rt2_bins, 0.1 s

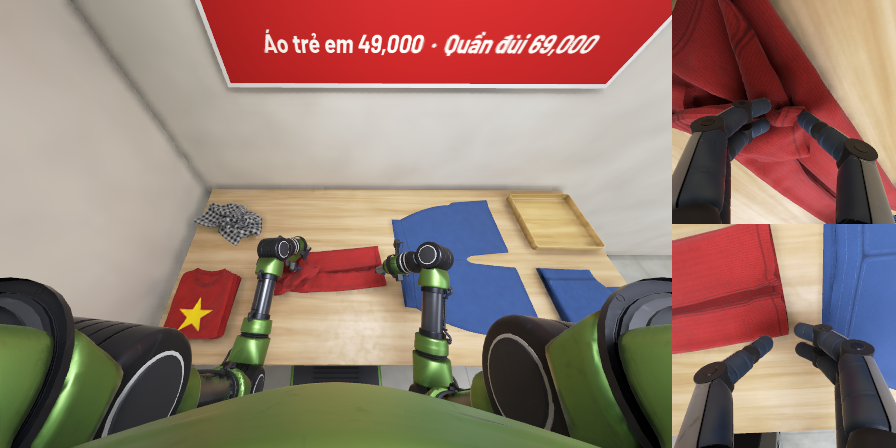R 388 -191 909, 18 0 -98, 1 -100 0, 22, tips 0 -20 146, 12 19 147, -12 19 147. L 457 142 842, 0 0 -100, 77 -63 0, 28, tips 0 23 146, 12 -22 147, -12 -22 147. Base. Head 0 57. Camera 102 0 1678, 54 0 -84, 0 -100 0

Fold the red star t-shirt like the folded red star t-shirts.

0 128 128 128 128 128 128 211 128 128 128 128 128 128 128 128 128 129 129 135 128 128 126 198 128 128 128 128 128 128 128 128 128 128 128 128 128 128
